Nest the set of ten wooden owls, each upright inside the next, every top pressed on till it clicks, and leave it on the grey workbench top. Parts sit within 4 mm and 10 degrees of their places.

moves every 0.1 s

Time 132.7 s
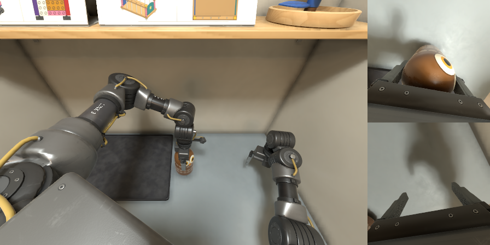C543 R593661337500600500588500452110e574624264 L501661350500600500492500400099e447565358 E529543

hold
hold
L500506500
L500513500
L500514499
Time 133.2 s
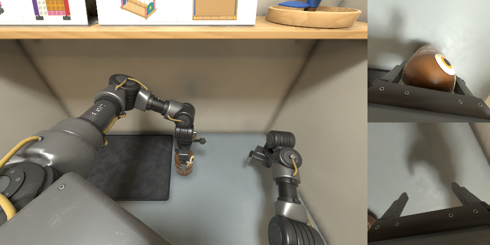C543 R593661337500600500588500452110e574624264 L501664350500600500492500400099e448567357 E529543

L500510500500500500511
hold
hold
L500501499
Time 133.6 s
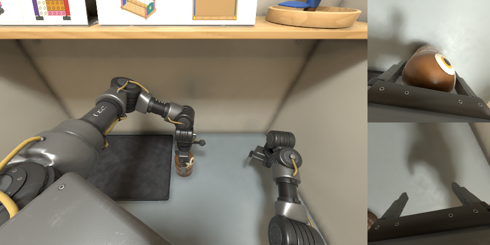C543 R593661337500600500588500452110e574624264 L501666351500600500492500400110e448569357 E529543

hold
hold
L500501500
hold
hold
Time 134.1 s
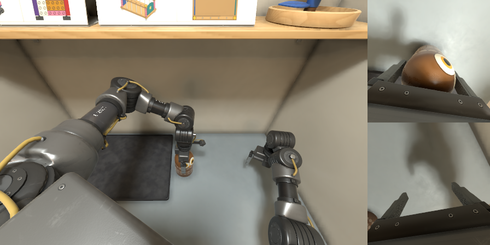C543 R593661337500600500588500452110e574624264 L501666350500600500492500400110e448569357 E529543

L500490500
L500478500
L500462500
L501454500e500462503
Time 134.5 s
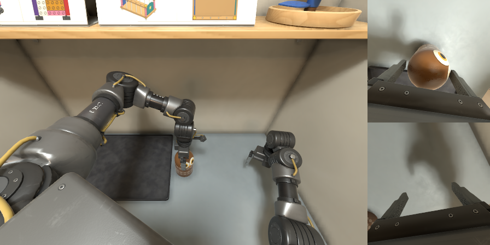C543 R593661337500600500588500452110e574624264 L501656350501600500492500400110e446564358 E529543

L511455502e510457502
L522464504e520465500
L536475507e534474497
L542483509e542477494
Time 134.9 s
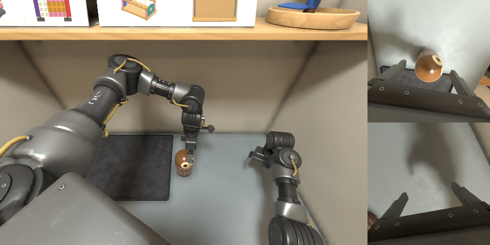C543 R593662337500600500588500452110e574624264 L511643353500600500492500400110e453551358 E529543

L532489507
L513497502
hold
hold
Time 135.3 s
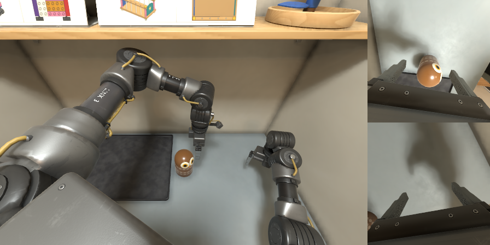C543 R593661337500600500588500452110e574624264 L517640354500600500492500400110e462546357 E529543

hold
hold
hold
L501501500
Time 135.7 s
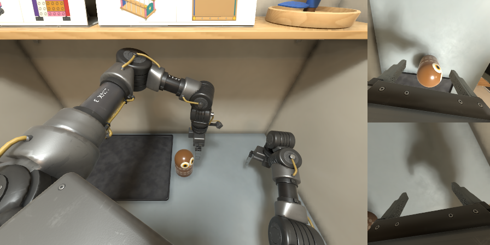C543 R592662337500600500588500452110e574624264 L516641354500600500492500400110e461546357 E529543

hold
hold
hold
hold
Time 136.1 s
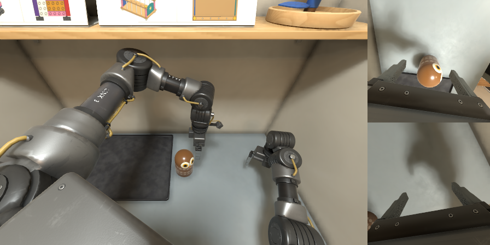C543 R593662337500600500588500452110e574624264 L517641354500600500492500400110e461546356 E529543

hold
hold
hold
hold
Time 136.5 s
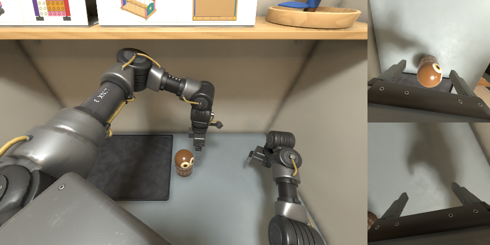C543 R593662337500600500588500452110e574624264 L517641354500600500492500400110e462546356 E529543

hold
hold
hold
hold
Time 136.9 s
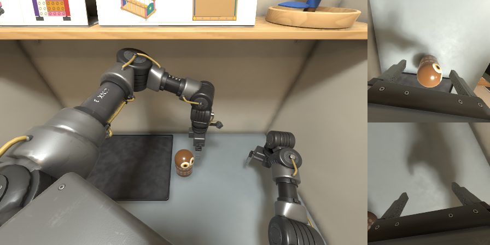C543 R593662337500600500588500452110e574624264 L517641354500600500492500400110e461546356 E529543

done
